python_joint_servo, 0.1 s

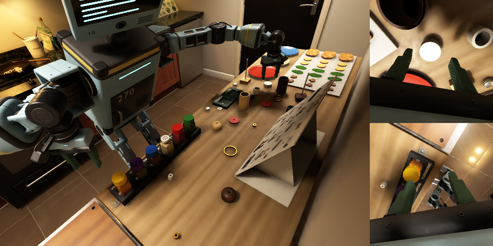R joints 112 83 -65 130 -76 106 100, 343 -376 1040, 0 0 -100, -78 -63 -1, 58. L joints 116 66 -96 56 -87 85 -56, 520 630 910, 1 0 -100, -72 -70 0, 64. Torso joints 412. Base. Camera 843 -455 1479, -53 56 -64, 77 62 -10
right.servo_j([1.961, 1.453, -1.126, 2.276, -1.325, 1.856, 1.745])
right.gripper.move(0.058)
left.servo_j([2.030, 1.159, -1.677, 0.979, -1.510, 1.481, -0.981])
left.gripper.move(0.064)
torso.move(0.412)
base.move(0.000, 0.000, 0.000)

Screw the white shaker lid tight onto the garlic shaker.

right.servo_j([1.959, 1.451, -1.128, 2.277, -1.327, 1.854, 1.747])
left.servo_j([1.994, 1.136, -1.675, 0.928, -1.498, 1.443, -0.968])
